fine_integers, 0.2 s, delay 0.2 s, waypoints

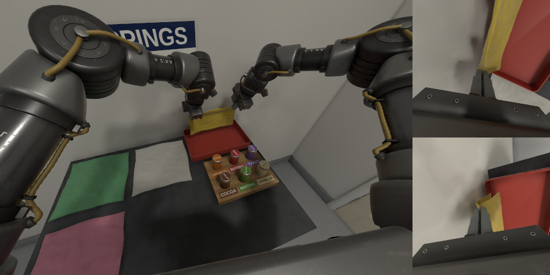R 697 -245 180, 52 9 -85, -84 -15 -52, 3. L 659 -26 181, 51 9 -85, -84 -14 -52, 3. Base. Head -9 46. Camera 129 -14 569, 69 -10 -72, -15 -99 0
69679,-24455,17982,-20518,17226,-4872,277,65890,-2645,18122,-20478,17290,-4793,252,0,0,0,-1513,8003

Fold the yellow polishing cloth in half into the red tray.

70923,-24225,13936,-20080,16867,-5368,444,67166,-2400,13908,-20061,16914,-5302,0,15,0,-1,-1510,8002
